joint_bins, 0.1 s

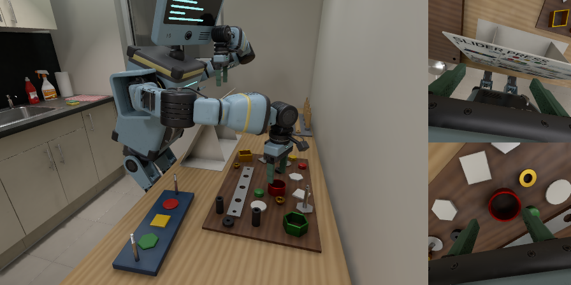R joints 118 45 -102 80 -86 82 -121, 581 -321 71, 0 0 -100, -43 -90 0, 74. L joints 134 25 -67 123 123 -104 106, 289 76 312, 0 0 -100, 0 -100 0, 110. Torso joints 434. Base. Camera 583 -1018 478, -28 88 -39, 96 29 -3

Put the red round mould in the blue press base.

127 129 128 126 128 128 130 172 128 128 128 128 128 128 128 255 128 128 128 128
